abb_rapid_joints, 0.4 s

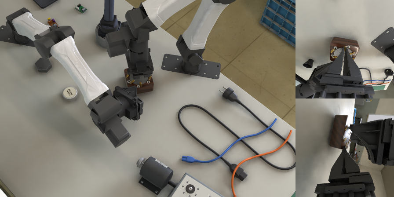R joints 51 64 48 82 21 -29, 214 132 43, -78 52 -34, -41 -2 91, 0. L joints 58 -16 134 61 96 81, 138 127 49, 10 4 -99, -39 92 0, 5. Camera 908 300 1171, -51 -9 -86, -20 98 2
T_ROB_R: MoveAbsJ [51.0,64.1,48.2,81.7,20.6,-28.8], vmax, fine, tool0;
T_ROB_R: g_MoveTo 0.0;
T_ROB_L: MoveAbsJ [58.2,-16.4,134.2,61.1,96.3,81.2], vmax, fine, tool0;
T_ROB_L: g_MoveTo 5.0;

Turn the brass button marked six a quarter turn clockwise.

T_ROB_L: MoveAbsJ [59.2,-14.4,132.9,57.7,95.1,57.7], vmax, fine, tool0;
T_ROB_L: g_MoveTo 2.1;
